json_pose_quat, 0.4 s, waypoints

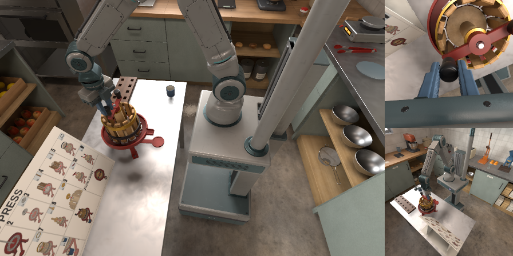R 500 125 294, 0 0 -100, -32 -95 0, 24. Base. Camera 101 567 840, 9 -60 -80, -99 -17 1
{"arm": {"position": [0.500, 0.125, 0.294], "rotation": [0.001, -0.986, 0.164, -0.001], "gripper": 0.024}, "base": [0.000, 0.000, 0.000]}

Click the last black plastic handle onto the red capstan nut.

{"arm": {"position": [0.501, 0.125, 0.282], "gripper": 0.000}}
